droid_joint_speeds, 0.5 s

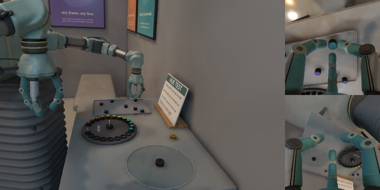R joints 96 67 -73 127 -125 134 85, 361 -320 254, 0 0 -100, -30 95 0, 39, tips 0 -28 147, 24 14 147, -24 14 147. L joints 76 55 -88 76 -124 95 27, 535 427 36, 0 0 -100, 83 56 0, 27, tips 0 21 146, 19 -11 146, -19 -11 147. Torso joints 257. Base. Camera 676 -838 491, -7 94 -33, 99 9 5

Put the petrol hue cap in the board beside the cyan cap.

[0.00, 0.00, 0.00, 0.00, 0.00, 0.00, 0.00, 0.72, 0.000, 0.000, 0.000, 0.000, 0.000, 0.000, 0.000, 0.000, 0.000, -0.04, -0.01, 0.01, -0.01, 0.00, -0.04, 0.01, 0.89, 0.000, -0.012, 0.000, -0.012, 0.005, 0.000, 0.012, 0.008, 0.000, 0.000, 0.000, 0.000, 0.000]
